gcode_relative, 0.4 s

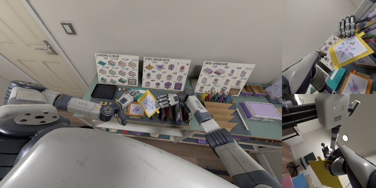R 433 24 216, -35 82 -46, -61 17 77, 0, tips 17 42 124, 22 56 126, 6 54 126, -12 49 121, -28 51 109. L 416 197 191, 49 -10 -86, -80 33 -50, 96, tips 15 29 113, 21 -122 114, 4 -123 115, -13 -123 111, -28 -118 91. Base. Head 21 55. Camera 117 26 771, 54 20 -82, 36 -93 0

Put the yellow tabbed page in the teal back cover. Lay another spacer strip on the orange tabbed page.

T1 G91 G1 X-8.1 Y38.4 Z-8.1 A5.4 B1.9 C4.4 S0.0
T1 M100 (thumb) -0.2 -1.0 1.0
T1 M100 (ring) -0.4 -1.1 -0.8
T2 G91 G1 X-5.0 Y-42.6 Z17.2 A-0.2 B-7.2 C-10.3 S96.0
